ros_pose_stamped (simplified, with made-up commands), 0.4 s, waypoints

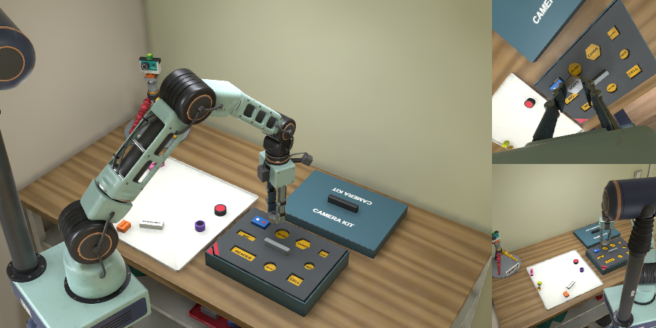R 563 -15 143, 0 1 -100, -24 -97 -1, 37. Base. Camera -359 -1008 1307, 51 62 -59, 77 -64 -1
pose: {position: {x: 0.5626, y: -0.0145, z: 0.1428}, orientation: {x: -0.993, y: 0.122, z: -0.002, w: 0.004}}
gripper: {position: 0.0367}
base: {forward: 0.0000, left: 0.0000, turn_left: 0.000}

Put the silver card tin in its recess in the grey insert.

pose: {position: {x: 0.5921, y: -0.0894, z: 0.1242}, orientation: {x: -0.991, y: 0.136, z: -0.004, w: 0.002}}
gripper: {position: 0.0267}
base: {forward: -0.0002, left: -0.0001, turn_left: 0.000}
